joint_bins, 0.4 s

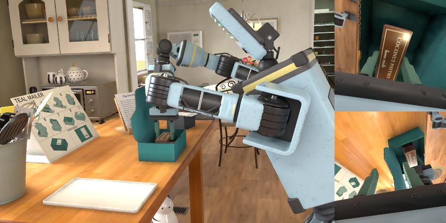R joints 134 23 -87 51 118 -96 -57, 629 -152 1147, -1 40 -91, -100 -2 1, 56. L joints 130 10 -100 80 104 -85 -10, 528 6 983, 0 0 -100, 98 19 0, 49. Torso joints 409. Base. Camera -121 1285 1365, 44 -88 -19, -90 -43 -5

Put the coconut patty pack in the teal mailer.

126 128 128 128 128 129 128 129 120 127 122 129 123 136 129 140 130 128 128 128
